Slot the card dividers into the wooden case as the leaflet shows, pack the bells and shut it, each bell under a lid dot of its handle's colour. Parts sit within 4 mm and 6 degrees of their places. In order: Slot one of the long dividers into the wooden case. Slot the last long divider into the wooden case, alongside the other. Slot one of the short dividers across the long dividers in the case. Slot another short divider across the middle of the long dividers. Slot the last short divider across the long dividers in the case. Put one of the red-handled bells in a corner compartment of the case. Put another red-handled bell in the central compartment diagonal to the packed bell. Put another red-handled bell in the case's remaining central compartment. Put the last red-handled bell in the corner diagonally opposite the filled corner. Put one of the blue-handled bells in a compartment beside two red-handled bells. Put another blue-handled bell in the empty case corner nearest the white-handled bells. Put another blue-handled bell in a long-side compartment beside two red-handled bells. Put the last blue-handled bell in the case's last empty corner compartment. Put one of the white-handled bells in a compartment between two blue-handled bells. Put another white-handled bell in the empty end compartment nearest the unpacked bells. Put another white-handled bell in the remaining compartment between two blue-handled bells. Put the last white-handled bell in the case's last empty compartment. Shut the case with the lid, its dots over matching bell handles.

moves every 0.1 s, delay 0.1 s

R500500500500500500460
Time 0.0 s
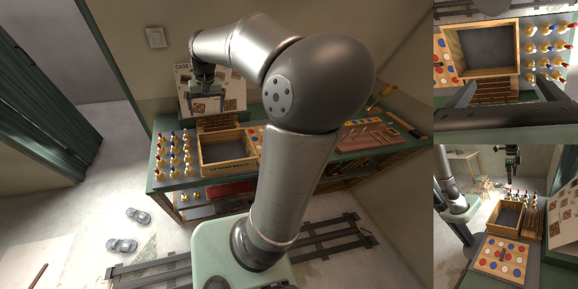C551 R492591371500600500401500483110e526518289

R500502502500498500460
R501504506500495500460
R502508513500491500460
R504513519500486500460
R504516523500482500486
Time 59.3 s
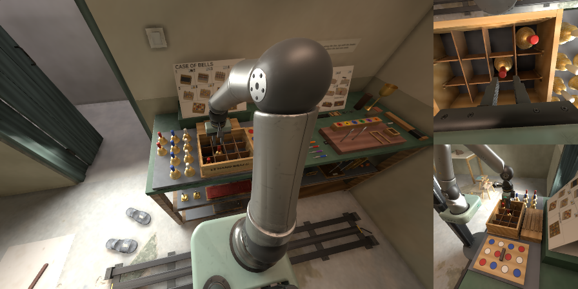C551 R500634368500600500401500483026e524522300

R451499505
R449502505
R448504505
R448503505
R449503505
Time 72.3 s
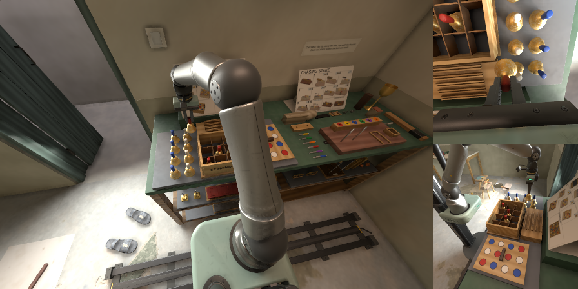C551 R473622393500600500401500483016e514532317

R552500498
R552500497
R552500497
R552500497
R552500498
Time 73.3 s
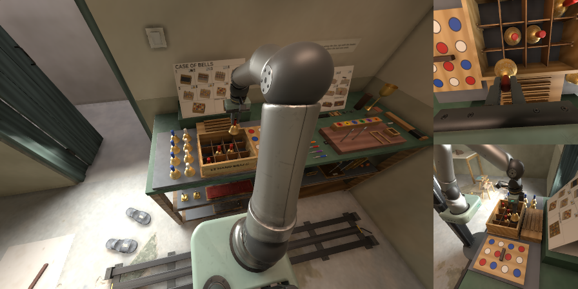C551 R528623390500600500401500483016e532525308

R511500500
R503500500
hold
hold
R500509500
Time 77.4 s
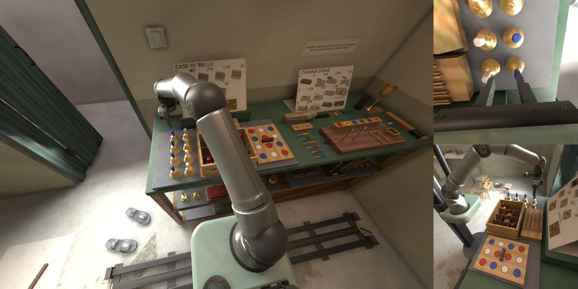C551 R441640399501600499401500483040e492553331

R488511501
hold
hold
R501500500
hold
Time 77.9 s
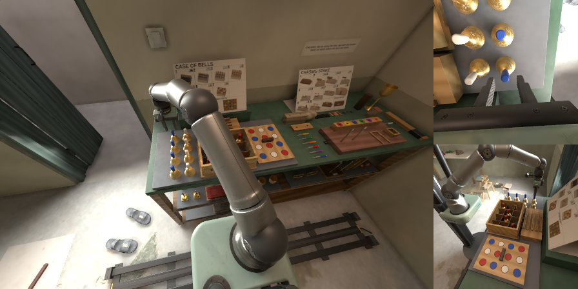C551 R437643400500600500401500483040e490556332

R500506501
R501515501
R501520501
R500517500
R500512500
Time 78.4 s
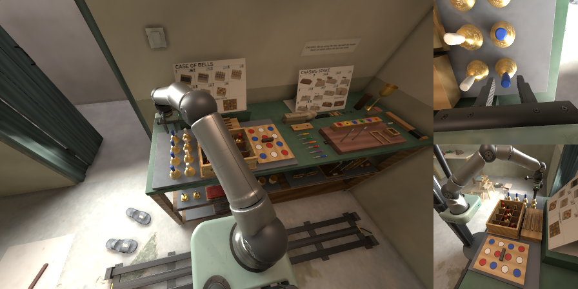C551 R438650400500600500401500483040e489559333

hold
hold
R500499500500500500460
hold
hold
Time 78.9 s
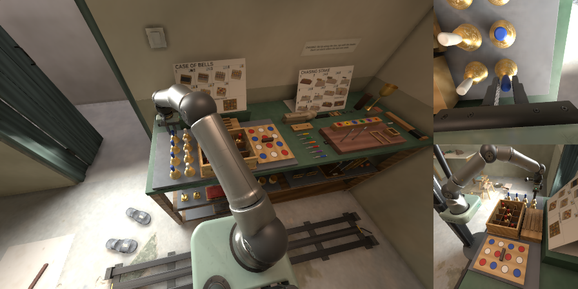C551 R438652400500600500401500483016e489559333

hold
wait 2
R500491500
R500480500
R502465500
R505454499
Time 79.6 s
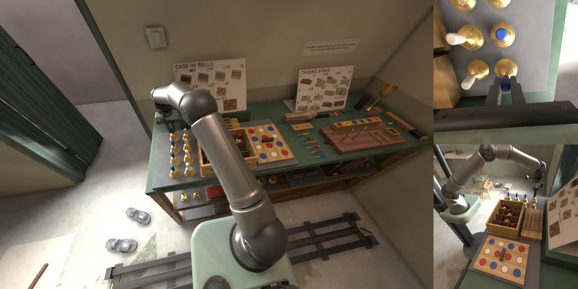C551 R438643400500600500401500483016e490556331

R514451497
R525456496
R537468495
R545479493
R550490492
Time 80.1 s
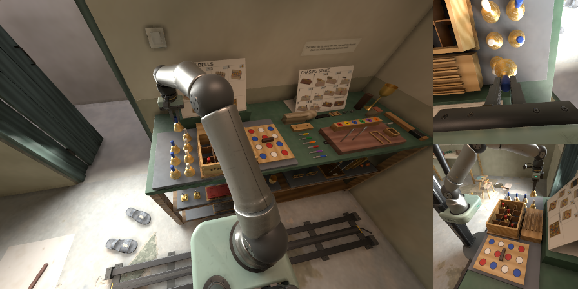C551 R451624398500600500401500483016e498544325

R552497492
R552500492
R552500492
R552500492
R553500492
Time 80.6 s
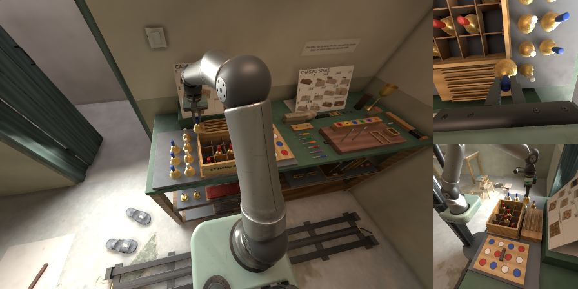C551 R483622392500600500401500483016e516530315

R553500492
R552500493
R551500492
R549500492
R538500494
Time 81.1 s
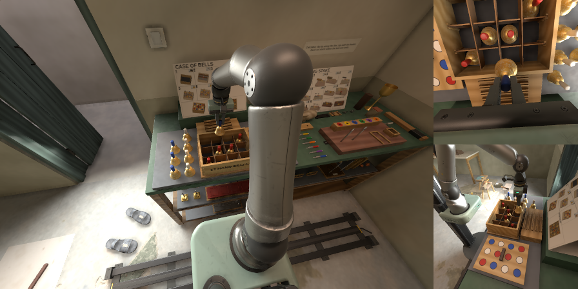C551 R509622388500600500401500483016e525526308

R524501497
R511500499
hold
hold
R500500500
R500501500
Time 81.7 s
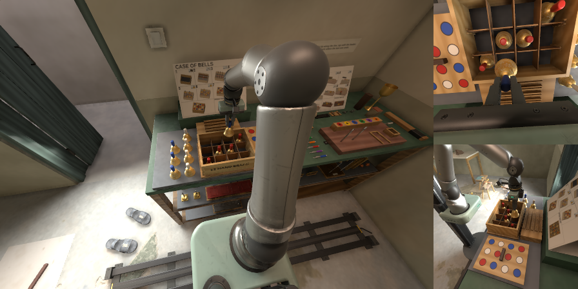C551 R518623386500600500401500483016e528524306

R500509500
R500520500
R501532500
R500540500
R500543500
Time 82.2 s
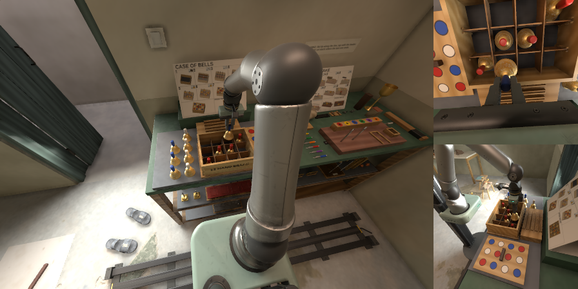C551 R518631387500600500401500483016e528526310

R500540500
R500528500
R500514500
R500504499
hold
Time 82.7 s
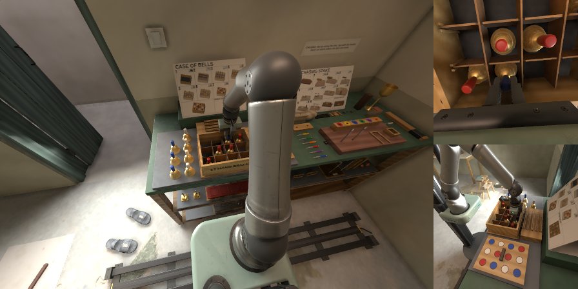C551 R518649387500600500401500483016e527531319

R500500500
hold
R500501500500500500510
hold
hold
hold
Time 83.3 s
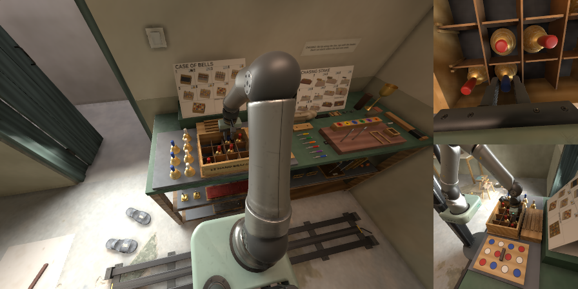C551 R518649386500600500401500483026e527531319

R500498500
R500490500
R499480500
R495468499
R488462499
R471473498
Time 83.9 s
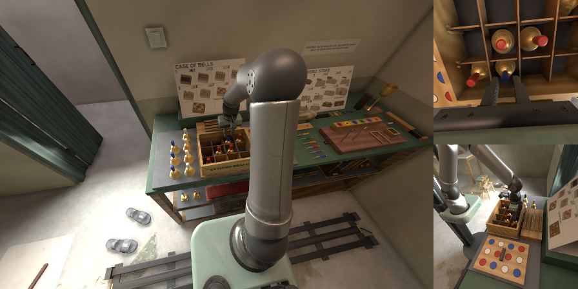C551 R517641386500600500401500483026e527528314

R456489496500500500514
R448499495
R446502494
R445504495
R445504495
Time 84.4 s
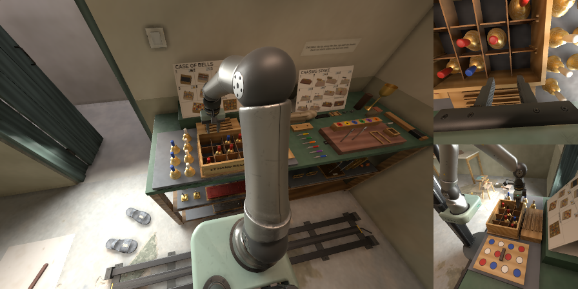C551 R491634384500600500401500483040e517529312

R445503495
R446503495e480510509
R446505495
R446506495
R447509494
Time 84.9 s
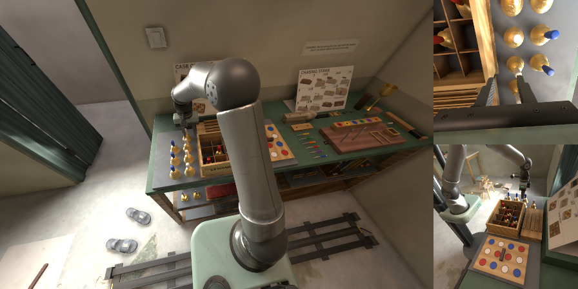C551 R464636382500600500401500483040e507534316

R451512495
R465514497
R480514498
R492509499
hold
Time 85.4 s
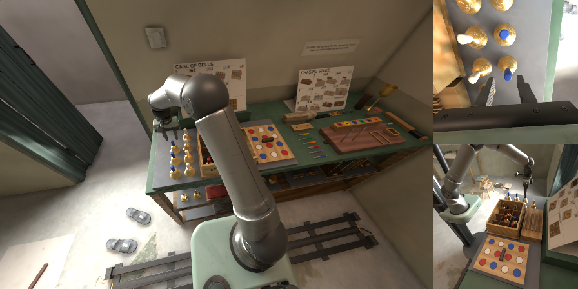C551 R441643380501600500401501483040e494542320

hold
hold
hold
R501510500
R501519500
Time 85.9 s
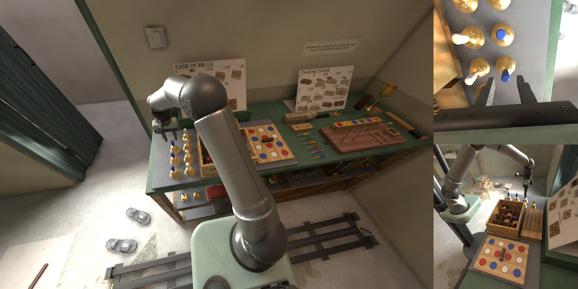C551 R441644380500600500401500483040e494543321

R500520500
R500515500
R501509500
hold
hold
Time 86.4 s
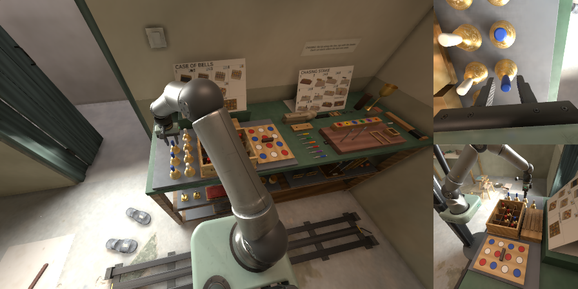C551 R441652380500600500401500483040e493545323

R500499500500500500460
hold
hold
hold
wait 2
R500491500
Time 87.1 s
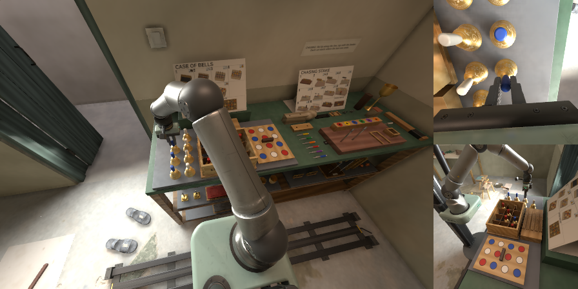C551 R441652380500600500401500483016e492545323

R500481500
R502466500
R505455500
R514452500
R523457501
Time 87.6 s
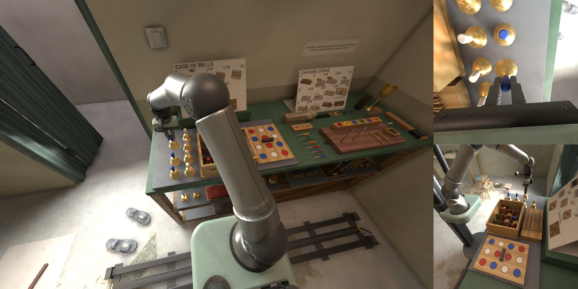C551 R442638380500600500401500483016e496540319

R535468501
R545479502
R550489502
R551497502
R551501501
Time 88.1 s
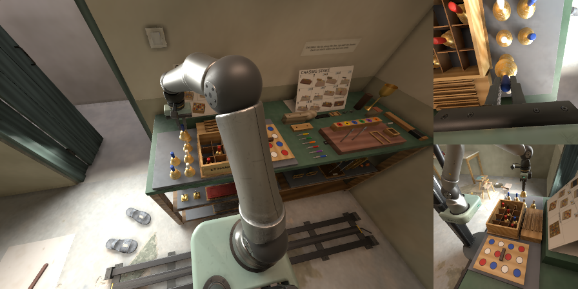C551 R466622381500600500401500483016e512528309

R549501501
R538500501
R524500501
R511500501
hold
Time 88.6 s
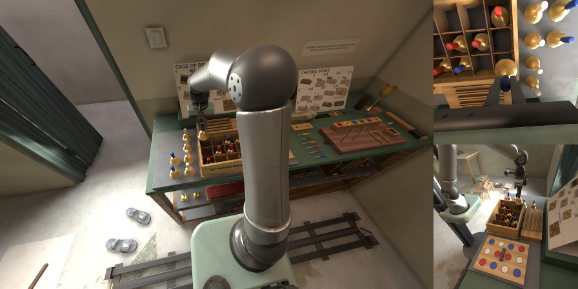C551 R486623381500600500401500483016e519525306

hold
R500500500
R500501500
R500509500
R500520500
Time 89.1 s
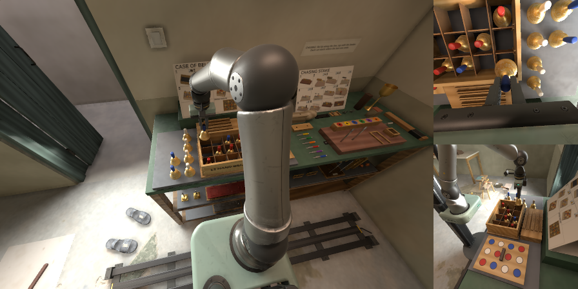C551 R486624381500600500401500483016e518525307

R500532500
R500540500
R500543500
R500540500
R500527499
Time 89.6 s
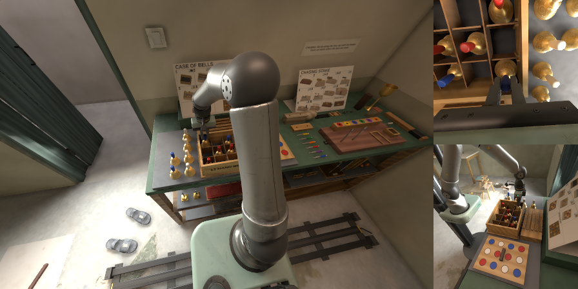C551 R486646381500600500401500483016e515531316

R500514499
hold
R500501500
hold
hold
R500501500500500500510
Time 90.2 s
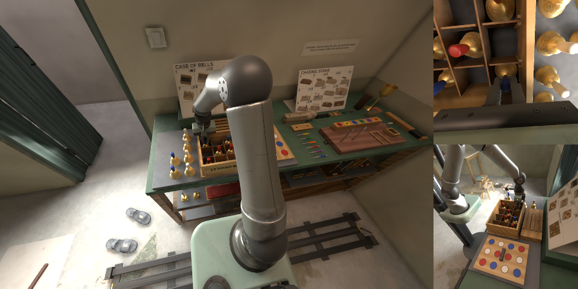C551 R486649381500600500401500483016e514532317

hold
hold
hold
R500495500
R500486500
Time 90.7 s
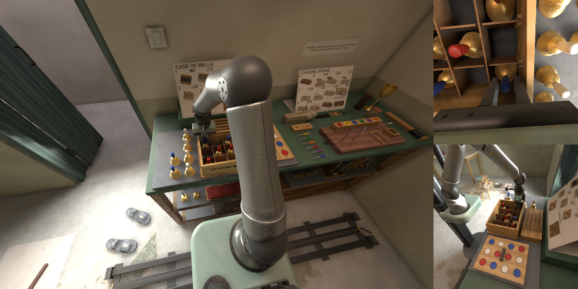C551 R486649381500600500401500483026e514532317

R499474500
R497461499
R489463494
R475477487
R463492482499500500514
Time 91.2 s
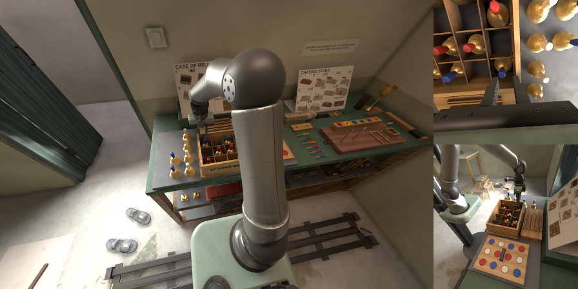C551 R481633378500600500401500483026e515527309

R457501479
R455507477500500500500
R453510477
R454512478
R456515478
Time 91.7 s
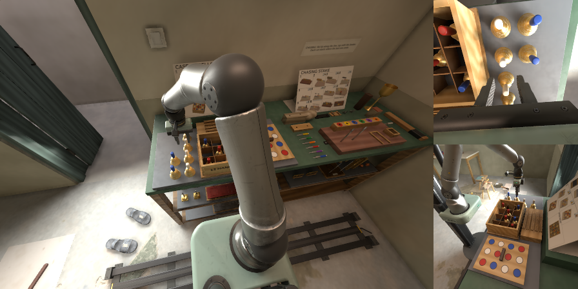C551 R458636367500600500401500483040e507528308

R465517482
R479517489
R490512495
R497505498
hold
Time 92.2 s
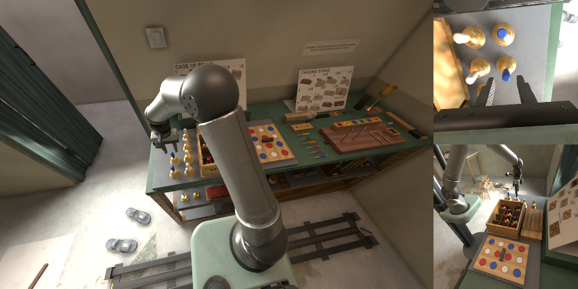C551 R445643361500600500401500483040e498533309

hold
R500500500
R500505500
R500515500
R500520500
